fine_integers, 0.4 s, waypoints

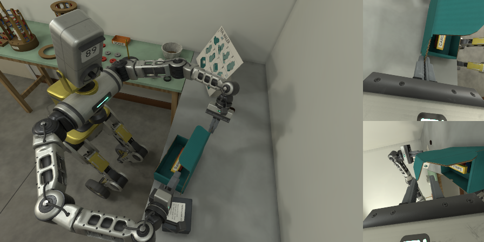R 562 -146 237, -2 98 -21, 4 -21 -98, 30. L 591 155 182, -3 -47 -88, -100 1 4, 2. Base. Camera 656 -396 907, -23 57 -79, 89 45 7
56187,-14647,23674,-17775,-451,-110,2969,59073,15457,18167,19340,-19284,4505,193,0,0,0

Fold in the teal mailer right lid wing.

56415,-15638,24525,-19822,-5018,-2733,2969,59056,15462,18181,19330,-19282,4495,0,11,1,-5
